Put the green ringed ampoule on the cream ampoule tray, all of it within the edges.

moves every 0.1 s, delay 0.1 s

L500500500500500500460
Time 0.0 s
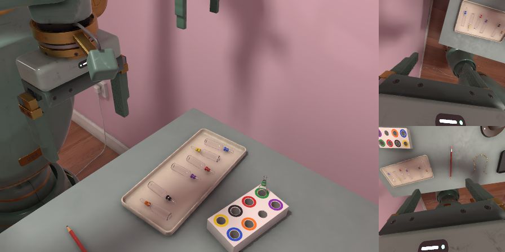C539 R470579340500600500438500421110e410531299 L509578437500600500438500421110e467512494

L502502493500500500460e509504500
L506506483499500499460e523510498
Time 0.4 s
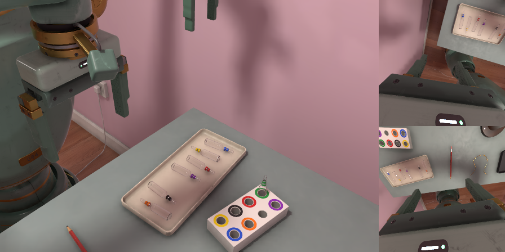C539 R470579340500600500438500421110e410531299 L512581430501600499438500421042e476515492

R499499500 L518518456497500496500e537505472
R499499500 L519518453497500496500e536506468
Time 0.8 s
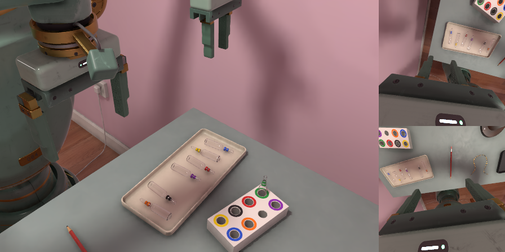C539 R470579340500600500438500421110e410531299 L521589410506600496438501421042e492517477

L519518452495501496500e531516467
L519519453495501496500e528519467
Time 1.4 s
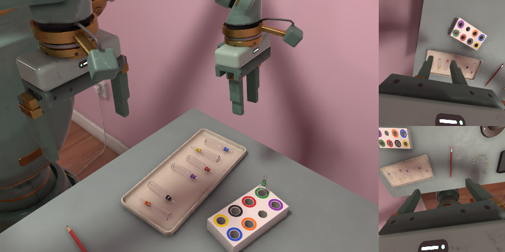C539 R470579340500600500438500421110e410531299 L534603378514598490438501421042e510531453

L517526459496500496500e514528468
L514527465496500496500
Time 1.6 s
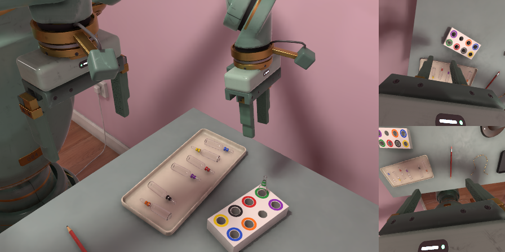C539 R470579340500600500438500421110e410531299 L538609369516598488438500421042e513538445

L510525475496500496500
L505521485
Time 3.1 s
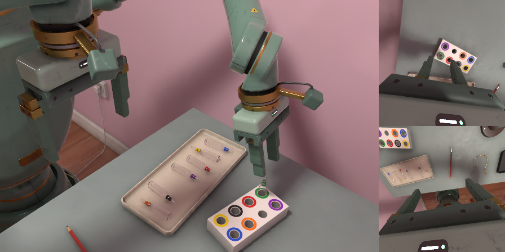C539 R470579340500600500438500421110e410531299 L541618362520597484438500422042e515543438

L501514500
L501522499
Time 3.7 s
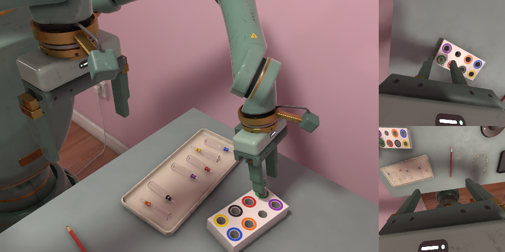C539 R470579340500600500438500421110e410531299 L542632361520597484438500422042e516550435

L500510500
L500504500
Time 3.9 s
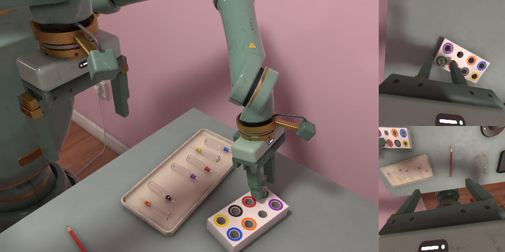C539 R470579340500600500438500421110e410531299 L542635361520597484438500422042e517552435

hold
hold
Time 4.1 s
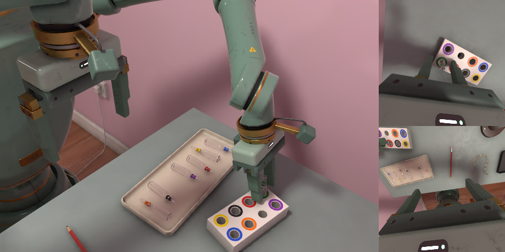C539 R470579340500600500438500421110e410531299 L542635361520597484438500422042e517553435

hold
L500499500500500500471
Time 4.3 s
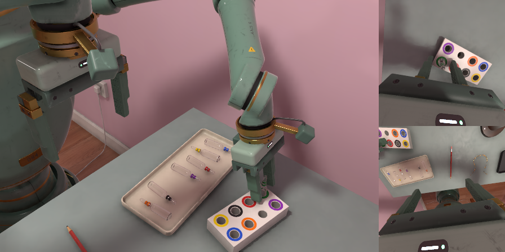C539 R470579340500600500438500421110e410531299 L542635361520597484438500422042e517553435

hold
hold
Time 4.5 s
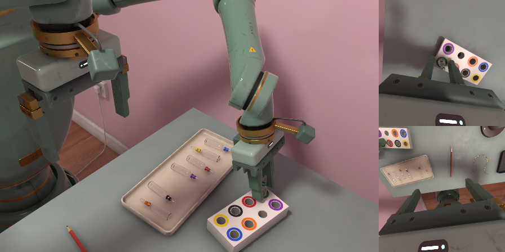C539 R470579340500600500438500421110e410531299 L542635361520597484438500422015e517553435

hold
hold
L499493501
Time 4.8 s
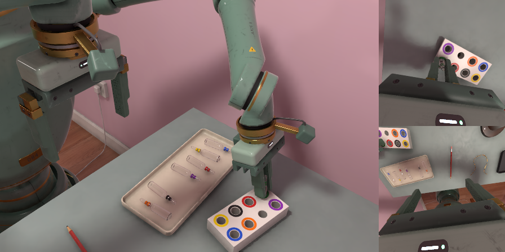C539 R470579340500600500438500421110e410531299 L542635361520597484438500422015e517553435

L499485501
L500479501
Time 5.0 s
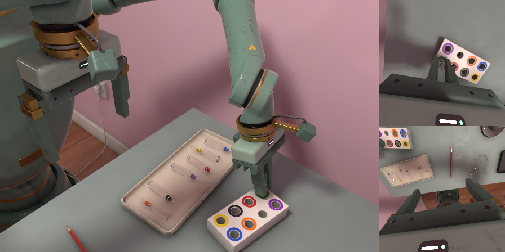C539 R470579340500600500438500421110e410531299 L542632361520597484438500422015e517551435

L498476500
L491477502
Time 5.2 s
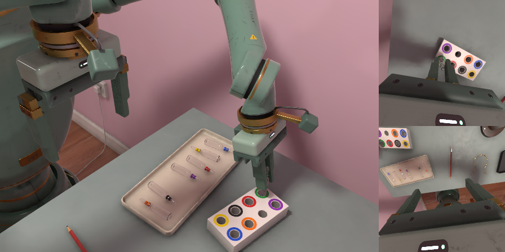C539 R470579340500600500438500421110e410531299 L541627361520597484438500422015e516548436

L482481504
L470488506e497488509
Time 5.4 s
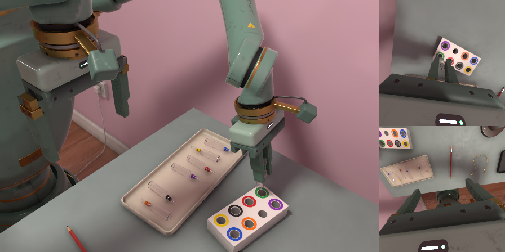C539 R470579340500600500438500421110e410531299 L538622362520597484438500422015e515544438

L460496508
L456500509
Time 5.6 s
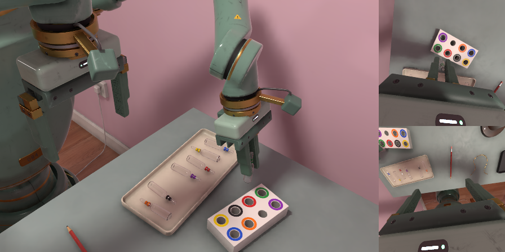C539 R470579340500600500438500421110e410531299 L529621364520597484438500422015e514542440

L455502509e498494503
L454504509e500500502
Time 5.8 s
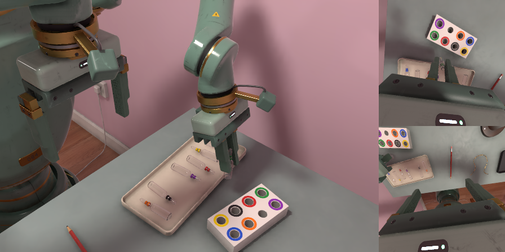C539 R470579340500600500438500421110e410531299 L519622365521596484438500422015e514540441

L456506509e499498497
L463510508e499498494
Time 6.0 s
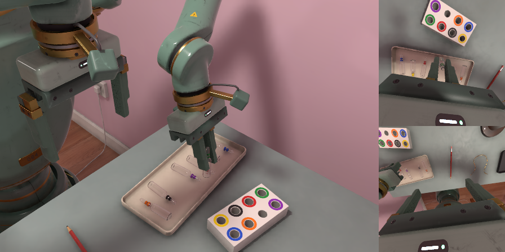C539 R470579340500600500438500421110e410531299 L510623367520596484438500422015e514539440

L470513506e502508492
L481516504e506516496
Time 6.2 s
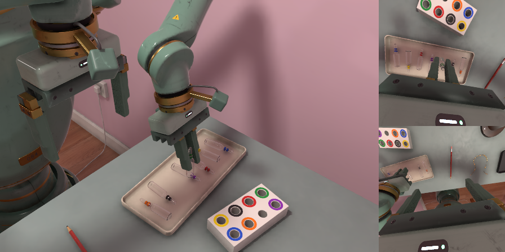C539 R470579340500600500438500421110e410530299 L503626369520597484438500422015e514541439

L492514502e504514497
L496508501e502507498
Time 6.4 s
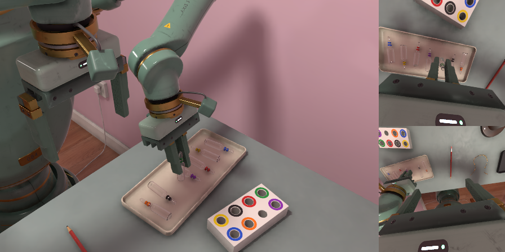C539 R470579340500600500438500421110e410531299 L501630369520597484438500422015e515544438

Le500502498
L499499500
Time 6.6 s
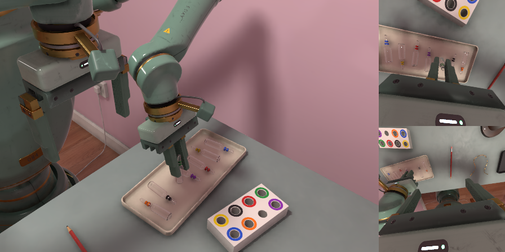C539 R470579340500600500438500421110e410530299 L500630369520597484438500422015e515544437

hold
hold
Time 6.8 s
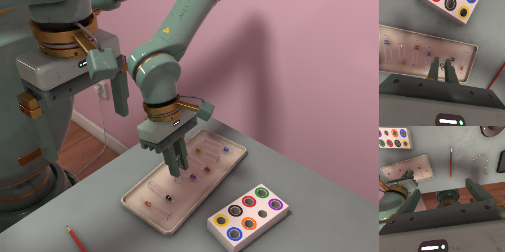C539 R470579340500600500438500421110e410531299 L500630369520597484438500422015e515544437

hold
L500500501
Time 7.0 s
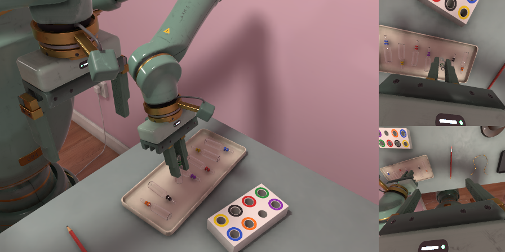C539 R470579340500600500438500421110e410531299 L500630369520597484438500422015e515544438

L500503501
L499505500
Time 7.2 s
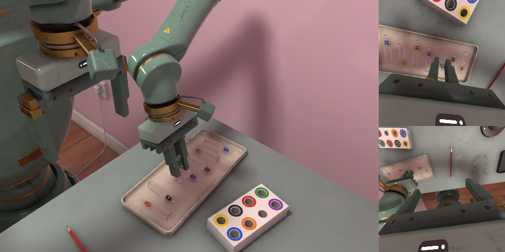C539 R470579340500600500438500421110e410531299 L501631369520597484438500422015e515545438

L499505500
L500505500
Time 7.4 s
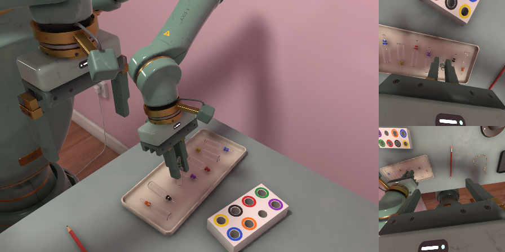C539 R470579340500600500438500421110e410531299 L500632369520597484438500422015e515545437

L500505500
L499505501
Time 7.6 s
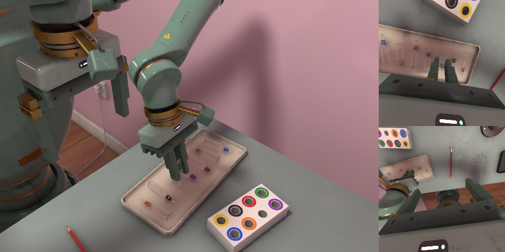C539 R470579340500600500438500421110e410531299 L501633369520597484438500422015e516546437

L499505501
L500504500
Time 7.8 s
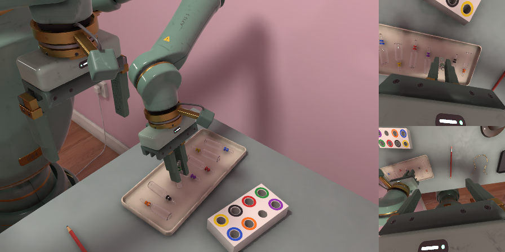C539 R470579340500600500438500421110e410531299 L500635369520597484438500422015e516547436

L500503500
L499502500
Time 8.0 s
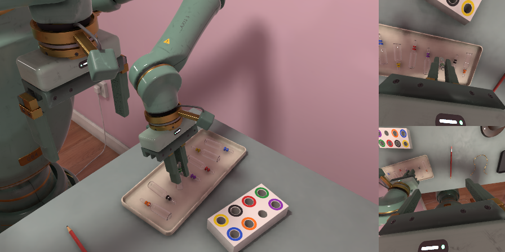C539 R470579340500600500438500421110e410530299 L501635369520597484438500422015e516547436

L500499500
hold
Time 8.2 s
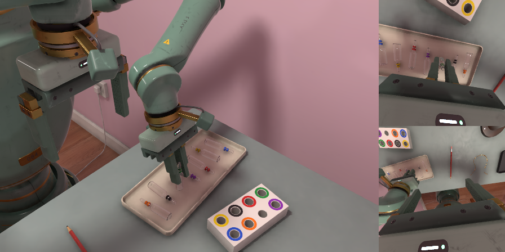C539 R470579340500600500438500421110e410531299 L501635369520597484438500422015e516547436

L499500500
hold
hold
